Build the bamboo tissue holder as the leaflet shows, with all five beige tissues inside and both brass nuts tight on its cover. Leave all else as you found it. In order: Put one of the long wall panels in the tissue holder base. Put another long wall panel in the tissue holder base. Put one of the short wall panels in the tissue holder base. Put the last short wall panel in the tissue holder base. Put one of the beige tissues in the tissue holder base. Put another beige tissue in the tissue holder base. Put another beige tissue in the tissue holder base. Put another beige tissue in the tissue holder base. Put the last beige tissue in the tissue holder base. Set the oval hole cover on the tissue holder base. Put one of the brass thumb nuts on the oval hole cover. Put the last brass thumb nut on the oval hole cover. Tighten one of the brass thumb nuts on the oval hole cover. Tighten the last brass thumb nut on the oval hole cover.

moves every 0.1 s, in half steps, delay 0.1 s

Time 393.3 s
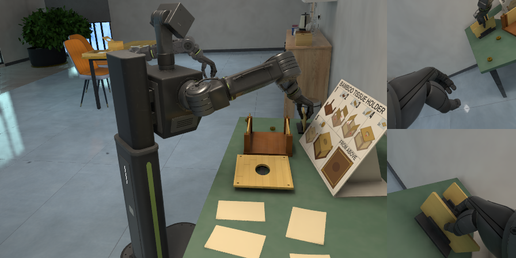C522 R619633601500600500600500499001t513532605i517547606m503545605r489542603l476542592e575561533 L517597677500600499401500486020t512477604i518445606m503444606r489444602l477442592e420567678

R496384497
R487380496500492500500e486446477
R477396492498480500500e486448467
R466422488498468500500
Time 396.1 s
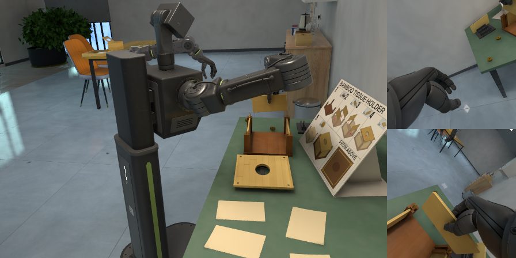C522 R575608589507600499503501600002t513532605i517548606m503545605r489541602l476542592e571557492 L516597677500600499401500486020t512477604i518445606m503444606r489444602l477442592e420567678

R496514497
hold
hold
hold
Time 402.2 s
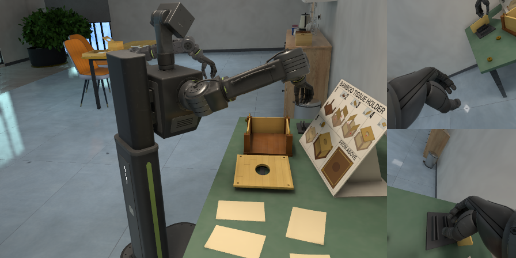C522 R614613598498600502578501563020t513523605i518555606m503556605r489556602l477558592e574554511 L517597677500600499401500486020t512477604i518445606m503444606r489444602l477442592e420567678

R578504496498554498500e502502557
R576504493499554496500e502504559
R577506491499554496500e501510561
R577508489498552498500e501516565
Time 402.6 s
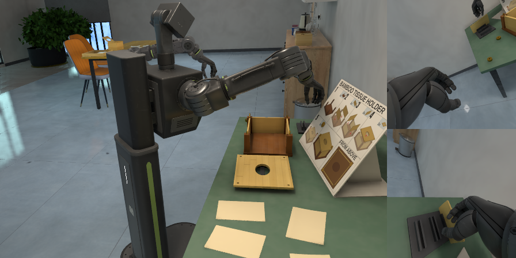C522 R626614598499600501592501538020t513523605i518555606m503556605r489556602l477558592e575554519 L517597677500600499401500486020t512477604i518445606m503444606r489444602l477442592e420567678

R577508487498552498500
R575512489498552498500
R569518490498548498500
R550530493498536498500
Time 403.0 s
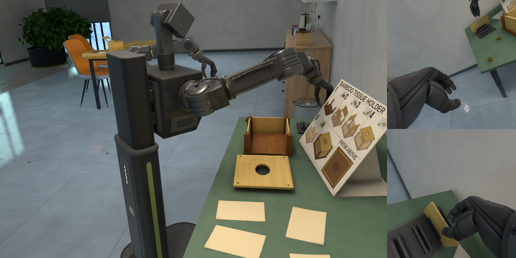C522 R638615597499600501599501511020t513523605i518555606m503556605r489556602l477558592e575557529 L517597677500600499401500486020t512477604i518445606m503444606r489444602l477442592e420567678

R528536493e504542533
R511532494e506536513
hold
hold
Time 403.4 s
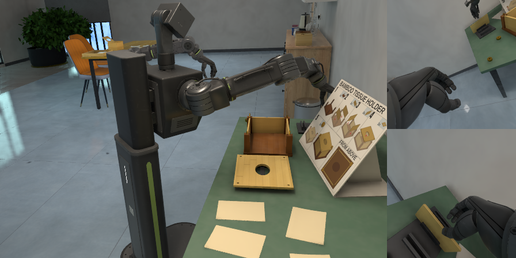C522 R643620596500600500600500499020t513523605i518555606m503556605r489556602l477558592e575563535 L517597677500600499401500486020t512477604i518445606m503444606r489444602l477442592e420567678

hold
hold
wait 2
R498510498
R498522500
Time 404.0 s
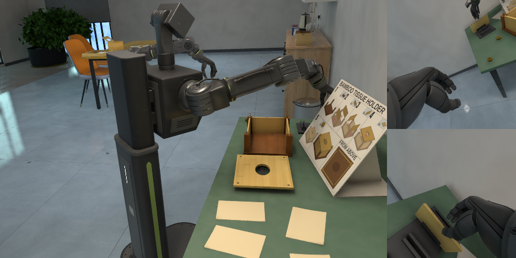C522 R643621596500600500600500499020t513523605i518555606m503556605r489556602l477558592e575564535 L516597677500600499401500486020t512477604i518445606m503444606r489444602l477442592e420567678

R500542500
R500556498
R498558498
R498550498
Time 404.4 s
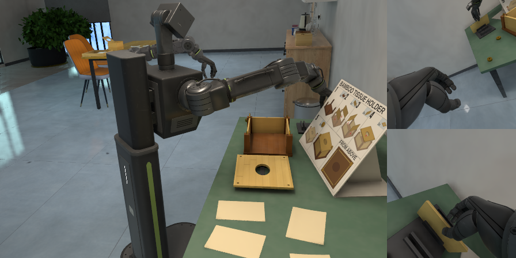C522 R643626596500600500600500499020t513523605i518555606m503556605r489556602l477558592e576567536 L516597677500600499401500486020t512477604i518445606m503444606r489444602l477442592e420567678

R498532498
hold
hold
Rt500505500i500496500m500497500r500497500l500497500
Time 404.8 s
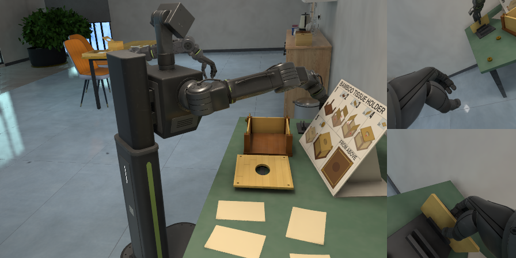C522 R643633596500600500600500499020t513523605i518555606m503556605r489556602l477558592e576570536 L517597677500600499401500486020t512477604i518445606m503444606r489444602l477442592e420567678

Rt500507500i500493500m500495500r500495500l500494500
Rt500507500m500495500r500495500
Rt500506500i500493500m500494500r500495500l500494500
Rt500506500i500493500m500494500r500495500l500494500
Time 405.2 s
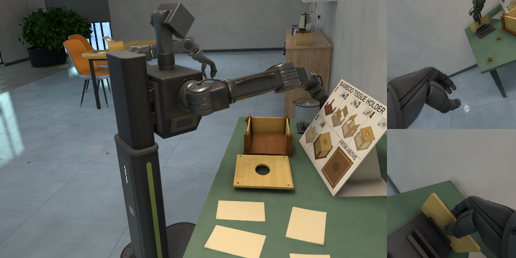C522 R643633596500600500600500499009t513529605i518550606m503551606r489552602l477553592e576570536 L516597677500600499401500486020t512477604i518445606m503444606r489444602l477442592e420567678

Rt500503500m500494500r500495500l500494500
Rt500501499i500498499m500494500r500494500l500494500
Rt500508497i500493498m500499499r500492500l501493500
Rt500513496i500493498
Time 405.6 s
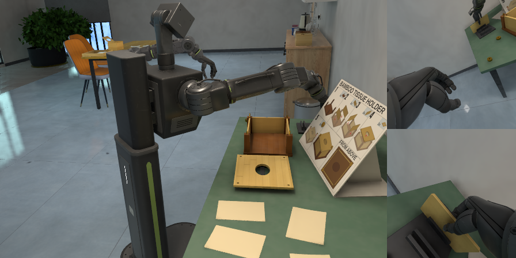C522 R643633596500600500600500499003t513530606i518547607m503545606r489546602l476546592e576570536 L516597677500600499401500486020t512477604i518445606m503444606r489444602l477442592e420567678

Rt501519494i499492497m501500498
Rt501518494m501499499
Rt500516494i499490496r501497498
Rm500498499r501496498
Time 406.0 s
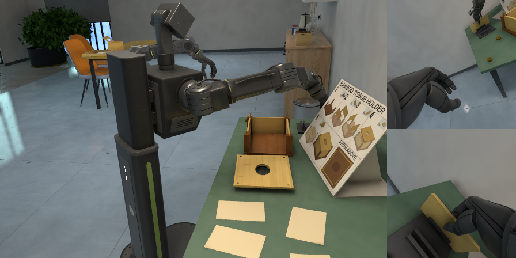C522 R643633596500600500600500499001t513532605i518547607m504545605r489541603l477541592e576570536 L516597677500600499401500486020t512477604i518445606m503444606r489444602l477442592e420567678

hold
hold
R498476498
R496450497500498500500
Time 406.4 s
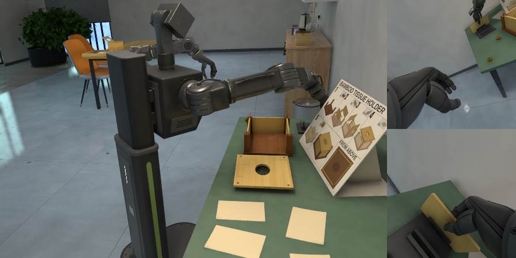C522 R643633596500600500600500499001t513532605i518547607m504545604r489541603l477541592e576570536 L516597677500600499401500486020t512477604i518445606m503444606r489444602l477442592e420567678

R483420495500492500500e496450477
R461406491500486500500e496434457
R431410486500472500500e494424430
R406428481498462500500e494436410
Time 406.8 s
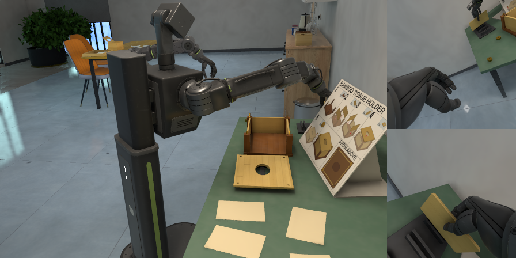C522 R642624596500600500600500502001t513532605i518547607m503545604r489541603l477541592e576564533 L517597677500600499401500486020t512477604i518445606m503444606r489444602l477442592e420567678

R388442478498452500500e491446399
R378450476498448500500e487454400
R374454476498446500500e483460402
R373456473498446502500e482470409
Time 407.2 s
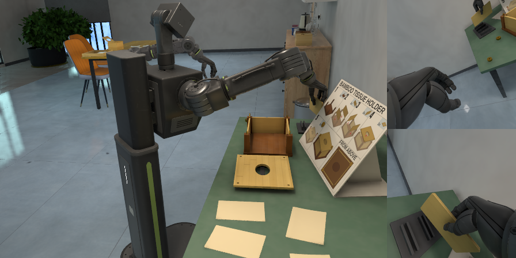C522 R627613594502600500597499524001t513532605i518547607m503545604r489541603l477541592e575554518 L516597677500600499401500486020t512477604i518445606m503444606r489444602l477442592e420567678

R375460470498446502500e479478411
R380464465498446502500e479486413
R386468455498446502500e475494410
R391472448498446502500
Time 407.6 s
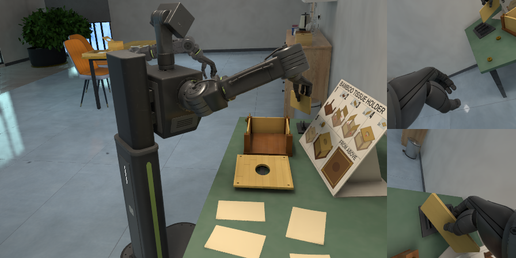C522 R608607589503600499586498550001t513532605i518547607m503545604r489541603l477541592e572550504 L516597677500600499401500486020t512477604i518445606m503444606r489444602l477442592e420567678

R397478439498446502500
R404482432498446500500
R410488425496446499500
R415494418496446499500
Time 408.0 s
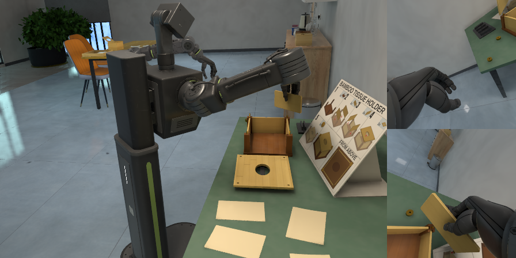C522 R592603581503600499569498573001t513532605i518547607m503545604r489541603l477541592e568551489 L516597677500600499401500486020t512477604i518445606m503444606r489444602l477442592e420567678

R421498409496446499500t500515495r501496498e452556394
R426502402498446502500e444570393
R429506396498444502500e435580395
R431508394498444502500
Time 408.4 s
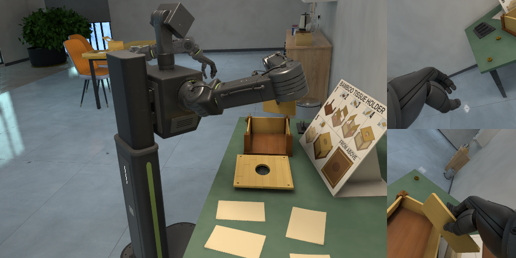C522 R580602567505600498546499589002t513532605i518547606m503545604r489541603l477541592e561560472 L517597677500600499401500486020t512477604i518445606m503444606r489444602l477442592e420567678

R432510392498444500500
R433512395498446500500
R441522408498454500500
R454532427498464502500
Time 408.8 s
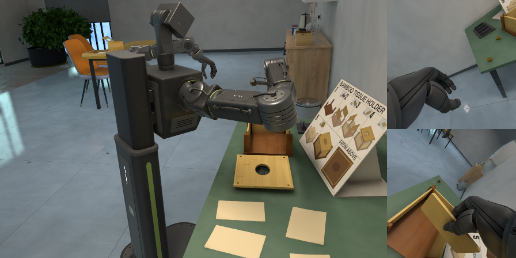C522 R569604549506600500515500599002t513532605i518547606m503545604r489541603l477541592e546579454 L517597677500600499401500486020t512477604i518445606m503444606r489444602l477442592e420567678

R470540454496476501500
R484538475
R492528488
hold
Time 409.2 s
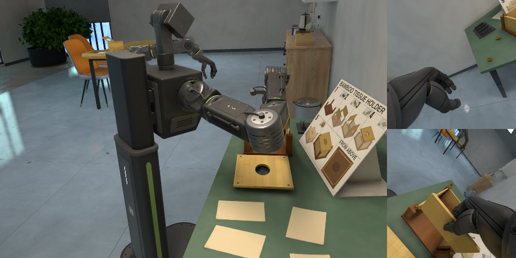C522 R564609542506600499502501600002t513532605i518547606m503545604r489541603l477541592e541585451 L517597677500600499401500486020t512477604i518445606m503444606r489444602l477442592e420567678

hold
hold
hold
hold
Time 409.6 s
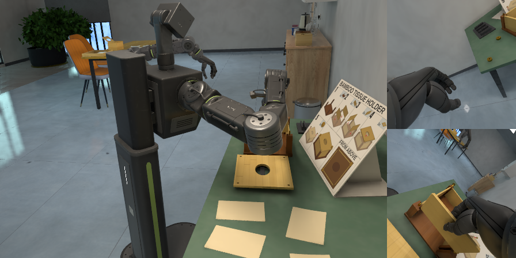C522 R564611541506600498501502600002t513532605i518547606m503545604r489541603l477541592e540586451 L517597677500600499401500486020t512477604i518445606m503444606r489444602l477442592e420567678

hold
R498500500
R498500502
hold
Rr501495498
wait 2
R500500500502498500500
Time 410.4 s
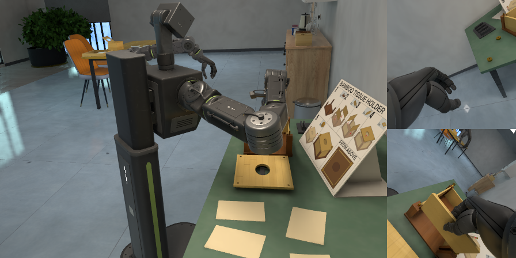C522 R564611541506600498501502600002t514532605i518547606m504545604r489540602l477541592e540585451 L517597677500600499401500486020t512477604i518445606m503444606r489444602l477442592e420567678

R500504500
R500508500502496500500
R498512500
R498512500502498502500
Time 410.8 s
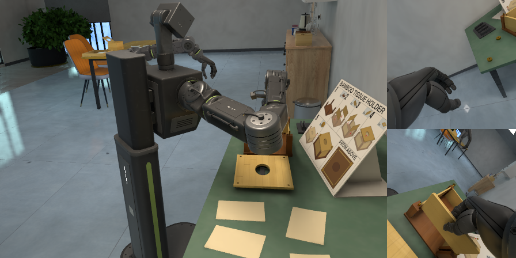C522 R564612542506600499500501600002t514531605i518547606m504544604r489540602l477541592e540586451 L517597677500600499401500486020t512477604i518445606m503444606r489444602l477442592e420567678

R496512499
R498512500501500504500
R498514500501500506500
R500512498501500506500
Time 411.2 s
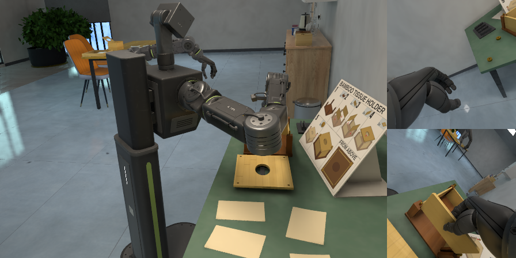C522 R564614542504600500499500600002t514531605i518546606m504544604r489540603l477541592e540586451 L517597677500600499401500486020t512477604i518445606m503444606r489444602l477442592e420567678

hold
R500502498502500502500
hold
hold
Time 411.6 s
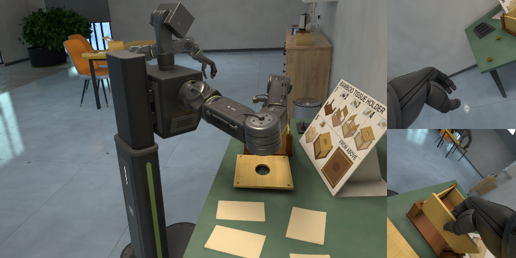C522 R564616542501600500499500600002t514531605i518546606m504544604r489540603l477541592e540586450 L517597677500600499401500486020t512477604i518445606m503444606r489444602l477442592e420567678

hold
R500514500500500502500
R502530500
R500556500499498504500
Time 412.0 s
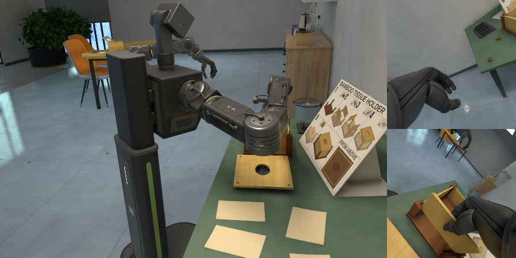C522 R564616542501600501499499600002t514531605i518546606m504544604r489540603l477541592e540586450 L517597677500600499401500486020t512477604i518445606m503444606r489444602l477442592e420567678

R500572500
R498574500
R498564500
R498546500
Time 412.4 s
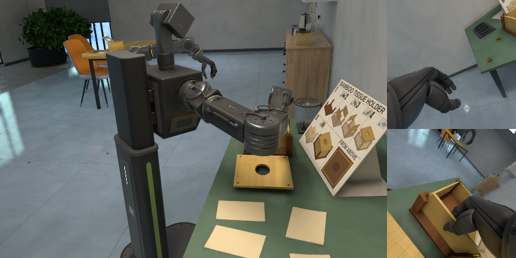C522 R564627542499600500499500600002t514531605i518546606m504544604r489540603l477541592e539586450 L517597677500600499401500486020t512477604i518445606m503444606r489444602l477442592e420567678

R498528500t499512496i499492497m500500501r501497498
R498516500t500504499i500497499m500500501r501499499
Rt500499500i500501500m500501500r500501500
Rt500499500i500501500m500501499r500501500l500502500
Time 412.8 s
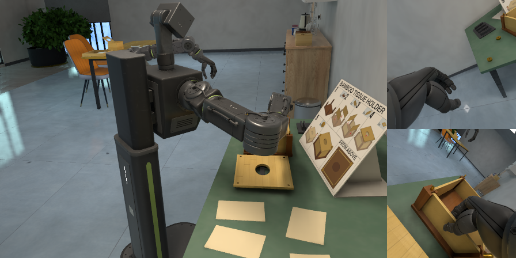C522 R564632542499600500499500600003t514530606i519547606m503545605r489540602l477541592e539586450 L517597677500600499401500486020t512477604i518445606m503444606r489444602l477442592e420567678

Rt500498500i500502500m500502499r500502500l500503500
Rt500498500i500503500m500503500r500503500l500504500
Rt500495499i500506499m500506500r500507500l500506500
Rt499495499m500507501r500512500l500512500
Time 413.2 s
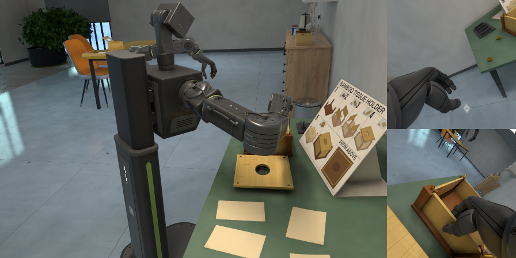C522 R564632542499600500499500600008t514528606i519549606m503547604r489543602l477544592e539586450 L517597677500600499401500486020t512477604i518445606m503444606r489444602l477442592e420567678

Rt499497499i499504499m500505501
Rt499500500i499501500
hold
Rt500501500
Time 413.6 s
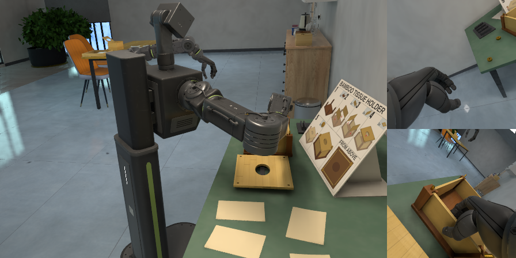C522 R564632542499600500499500600016t513525605i518554606m503553605r489554602l477555592e539586450 L517597677500600499401500486020t512477604i518445606m503444606r489444602l477442592e420567678

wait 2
R498476498t500496500i500504500m500505500r501504500l500505500
R498452498t500490500i500510500m500510500r501510500l500509500
R498416500t500489500i500511500m500511500r500510500l500510500
R498392500r500507500l500507500
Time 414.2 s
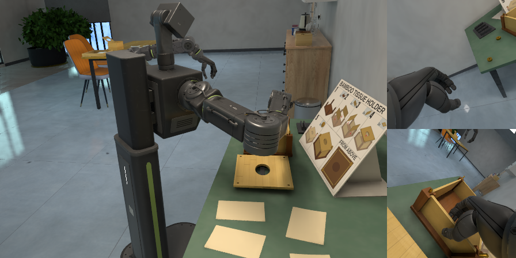C522 R564628542499600500499500600027t513520605i518560606m503560605r490560602l477561592e539586450 L517597677500600499401500486020t512477604i518445606m503444606r489444602l477442592e420567678

R498392500
R498408498
R498440500
R496468499
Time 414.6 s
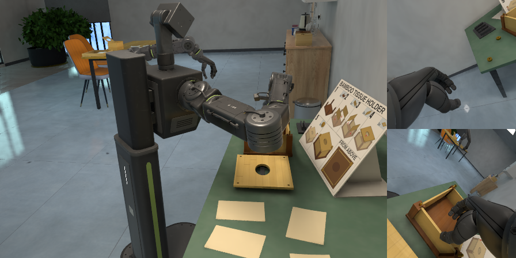C522 R564613542500600500499500600038t513514605i518565606m503565605r490565602l477566592e541584451 L517597677500600499401500486020t512477604i518445606m503444606r489444602l477442592e420567678

R498486500
hold
hold
hold
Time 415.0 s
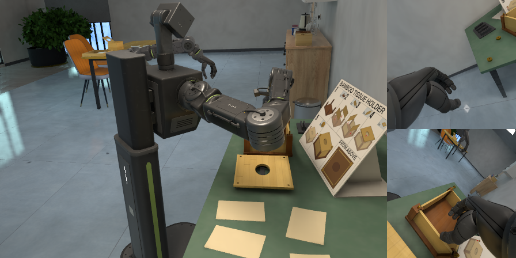C522 R564610542499600500499500600038t513514605i518565606m503565605r490565602l477566592e541583451 L517597677500600499401500486020t512477604i518445606m503444606r489444602l477442592e420567678

B500500499
B498498492
B493494480
B488489465
B484486451
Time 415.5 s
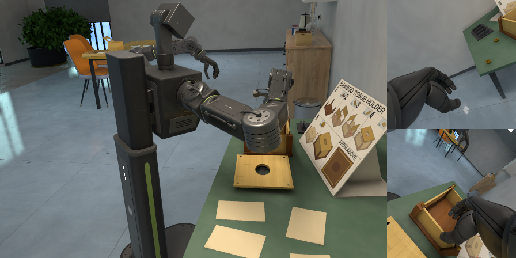C522 R562610533499600500504500600038t513514605i518565606m503565605r490565602l477566592e534583443 L522597671500600499400500492020t512477604i518445606m503444606r489444602l477442592e426567677

B481483440
B479481433
B477479428
B476479426
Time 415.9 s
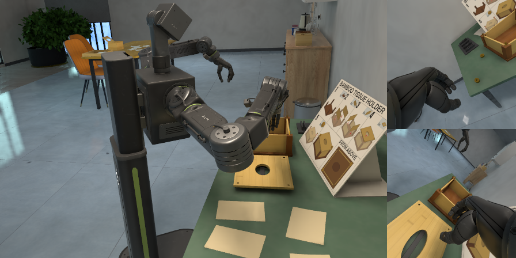C522 R554610506499600500521500598038t513514605i518565606m503565605r490565602l477566592e516583426 L538597649500600499400500508020t512477604i518445606m503444606r489444602l477442592e441567672

B476480428
R496498499 B478481433
B481483441
B484486451
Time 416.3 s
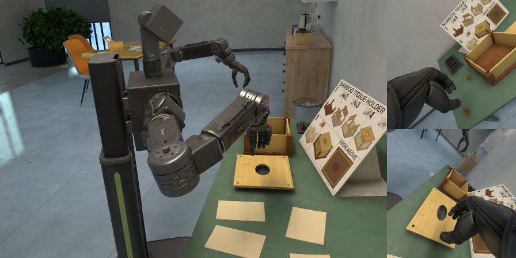C522 R536610473500600501542499591038t513514605i518565606m503565605r490565602l477566592e476583401 L552597615500600499405500530020t512477604i518445606m503444606r489444602l477442592e466567659

B489490464
B494494479
hold
hold
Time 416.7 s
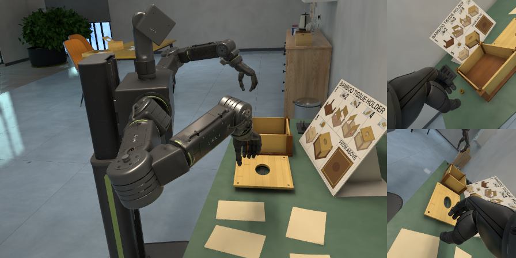C522 R528610463500600501549499587038t513514605i518565606m503565605r490565602l477566592e464583397 L555597604500600499407500537020t512477604i518445606m503444606r489444602l477442592e472567654

hold
hold
hold
hold
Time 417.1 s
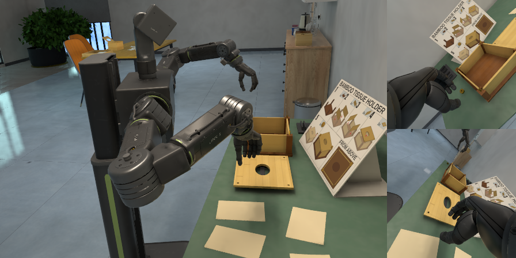C522 R529610464499600501549500587038t513514605i518565606m503565605r490565602l477566592e464583397 L555597605500600499407500537020t512477604i518445606m503444606r489444602l477442592e472567654

hold
R495514493500492500500
R492534486500484500500
R488560476500472500500
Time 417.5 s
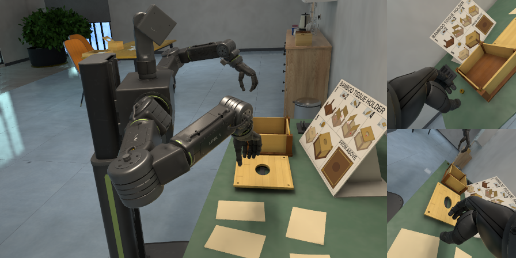C522 R529611463499600501547500588038t513514605i518565606m503565605r490565602l477566592e464583397 L555597605500600499407500537020t512477604i518445606m503444606r489444602l477442592e472567654

R486580467500462500500
R483594460500454498500
R481600458498452498500
R480602462498454498500
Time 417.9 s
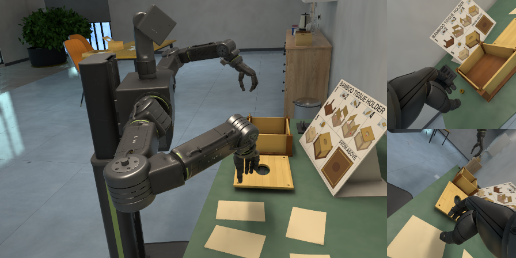C522 R527623458500600501528499596038t513514605i518565606m503565605r490565602l477566592e461586397 L555597605500600499407500537020t512477604i518445606m503444606r489444602l477442592e472567654

R484598467498460500500
R488584478498472500500
R492566486
R497542495
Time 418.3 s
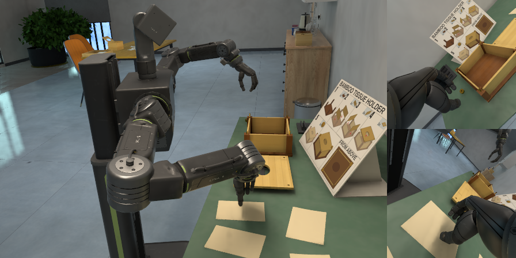C522 R525638453500600500509500600038t513514605i518565606m503565605r490565602l477566592e460586397 L555597605500600499407500537020t512477604i518445606m503444606r489444602l477442592e472567654

hold
hold
hold
hold
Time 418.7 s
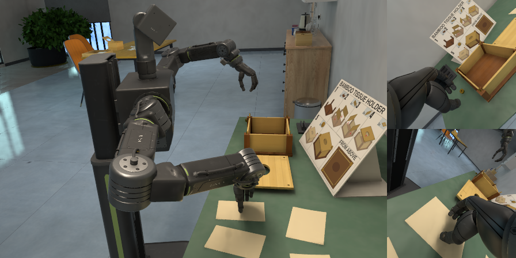C522 R525642453500600500507500600038t513514605i518565606m503565605r490565602l477566592e461585397 L555597605500600499407500537020t512477604i518445606m503444606r489444602l477442592e472567654

hold
R498502500
R498506500
R498510500
R498512500
R498514500
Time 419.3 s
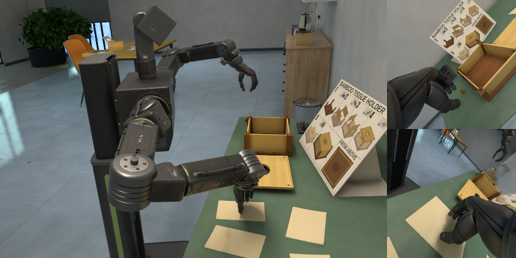C522 R525643453500600500507500600038t513514605i518565606m503565605r490565602l477566592e461585397 L555597605500600499407500537020t512477604i518445606m503444606r489444602l477442592e472567654

R498514500
R498514500
R498512500
R498512500
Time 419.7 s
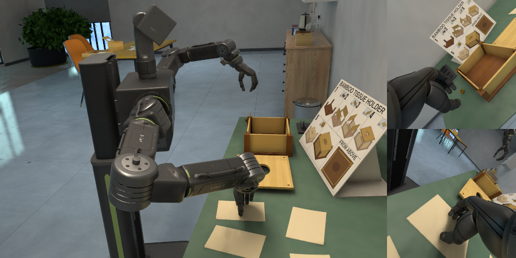C522 R525645453500600500507500600038t513514605i518565606m503565605r490565602l477566592e462585397 L555597605500600499407500537020t512477604i518445606m503444606r489444602l477442592e472567654

R498498500
hold
hold
hold
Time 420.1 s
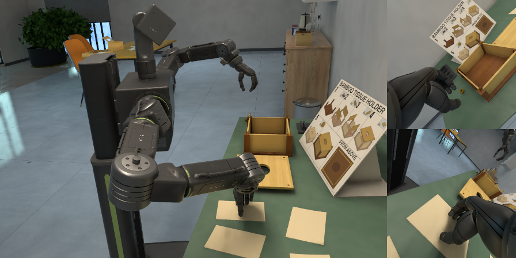C522 R525645453500600500507500600039t513514605i517565606m503565605r490565602l477566592e462585397 L555597605500600499407500537020t512477604i518445606m503444606r489444602l477442592e472567654

Rt500501499
Ri500499499
R500500500
R500502500t500499500
R498504500t500504500i500496500m500495500r500495500l500497500
Rt500504501
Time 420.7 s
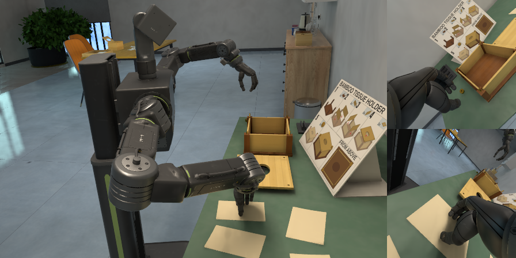C522 R525645453500600500507500600037t513514604i518564605m503565605r490565602l477566592e462585397 L555597605500600499407500537020t512477604i518445606m503444606r489444602l477442592e472567654

R498502500r500495500
Rt500504500i500497500m500496500r500494500l500497500
Rt500505500i500496501m500495501r500494500l500497500
Rm500495500r500494500l500497500
